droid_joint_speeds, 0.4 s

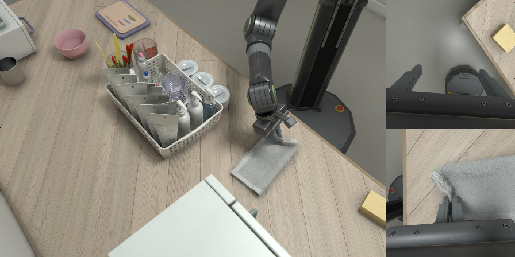R joints 13 17 83 38 -93 -49, 482 -260 31, 3 36 -93, 79 -58 -20, 5. L joints 49 11 68 14 -116 8, 642 234 232, 0 0 -100, 0 -100 0, 110. Torso joints 800. Camera 1094 -447 953, -56 -8 -82, -9 100 -3

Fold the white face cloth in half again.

[0.35, 0.19, -0.48, 0.37, -0.18, -0.03, 1.00, -0.01, 0.00, 0.02, 0.00, -0.01, 0.00, 0.00, 0.000]
